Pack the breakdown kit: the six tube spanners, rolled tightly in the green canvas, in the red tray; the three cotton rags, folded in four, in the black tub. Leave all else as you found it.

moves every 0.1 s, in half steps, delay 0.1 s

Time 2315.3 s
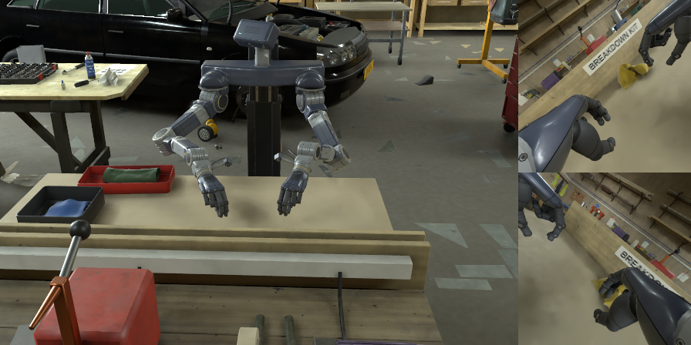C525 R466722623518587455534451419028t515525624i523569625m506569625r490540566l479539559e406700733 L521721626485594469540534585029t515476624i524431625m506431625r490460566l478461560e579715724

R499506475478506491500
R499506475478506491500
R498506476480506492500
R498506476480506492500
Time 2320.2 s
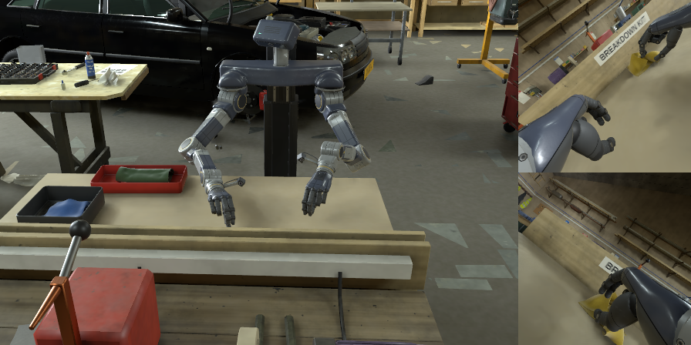C525 R473723608518568429517427434028t515525624i523569625m506569625r490540566l479539559e431709735 L542721626485594469540534585029t515476624i524431625m506431625r490460566l478461560e599715723

R487508485496504499500
R494510483
R495512482497502500500
R494508480496502499500
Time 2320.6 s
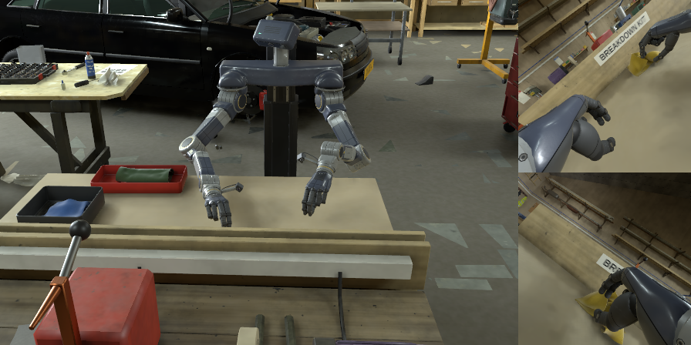C525 R470725604517566427516425435028t515525624i523569625m506569625r490540566l479539559e432706732 L542721625485594469539534585029t515476624i524431625m506431625r490460566l478461560e599715723

R495508482496502499500
R495508482496504499500
R499504480
R502500477
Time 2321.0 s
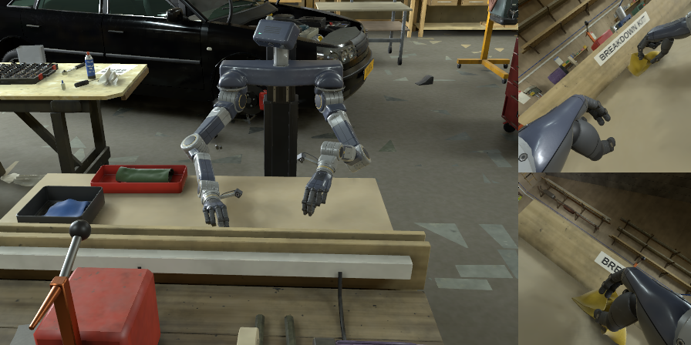C525 R470727599517564425514423437028t515525624i523569625m506569625r490540566l479539559e436703727 L542721625485594469540534585029t515476624i524431625m506431625r490460566l478461560e599715723

R502496477
R504494481
R502494489
R500496494
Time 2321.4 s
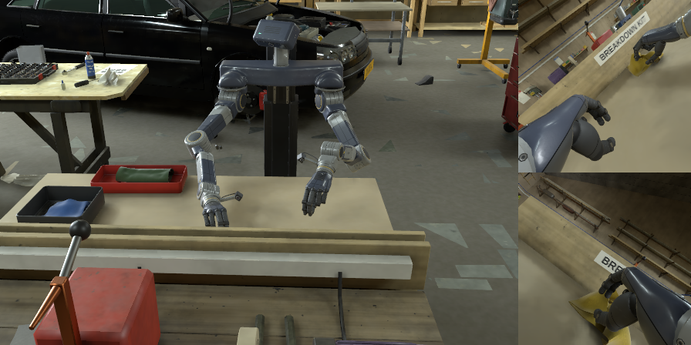C525 R470727594517564425514423437028t515525624i523569625m506569625r490540566l479539559e440697722 L542721625485594469539534585029t515476624i524431625m506431625r490460566l478461560e599715723

R501496499
hold
hold
hold
hold
